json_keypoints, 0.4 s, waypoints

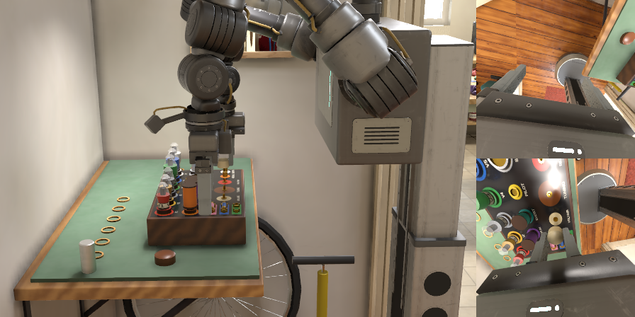R 367 -130 188, 0 0 -100, -100 0 0, 28. L 387 358 274, 0 0 -100, 0 -100 0, 110. Base. Camera 336 1381 644, 0 -96 -29, -100 1 -2
{"right": {"points": [366.7, -130.3, 308.0, 391.0, -130.5, 188.0, 342.7, -130.3, 188.0]}, "left": {"points": [387.0, 358.3, 393.6, 387.0, 293.3, 273.6, 387.1, 423.3, 273.6]}, "base": [0.0, 0.0, 0.000]}

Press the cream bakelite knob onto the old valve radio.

{"right": {"points": [369.1, -130.0, 252.9, 388.5, -130.2, 133.0, 349.9, -130.0, 132.9]}, "left": {"points": [387.8, 358.3, 393.2, 387.8, 293.3, 273.2, 387.9, 423.3, 273.2]}, "base": [-0.2, 0.0, 0.000]}
